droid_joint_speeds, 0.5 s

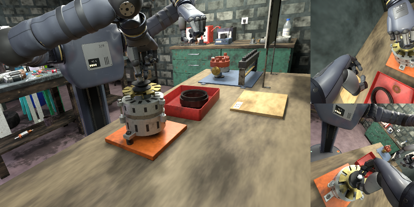R joints 96 19 -79 68 128 -97 -77, 516 -33 207, 0 1 -100, -68 73 0, 27, tips 14 25 124, 24 67 125, 6 68 125, -10 40 66, -22 40 59. L joints 134 52 -110 113 94 -67 47, 514 185 273, 1 0 -100, -97 25 -1, 7, tips 18 -32 107, 18 -63 108, 6 -43 74, -10 -40 66, -21 -39 60. Torso joints 607. Camera 1002 -344 345, -75 55 -37, 62 78 -9

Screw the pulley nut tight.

[0.00, 0.00, 0.00, 0.00, 0.00, 0.00, 0.00, 0.85, 0.001, 0.014, 0.000, 0.000, -0.016, 0.000, 0.000, -0.013, 0.000, 0.000, 0.000, 0.000, 0.000, 0.000, 0.000, 0.00, 0.00, 0.00, 0.00, 0.00, 0.00, 0.00, 0.94, 0.000, 0.000, 0.000, 0.000, 0.000, 0.000, 0.000, 0.000, 0.000, 0.000, 0.000, 0.000, 0.000, 0.000, 0.000, 0.000]
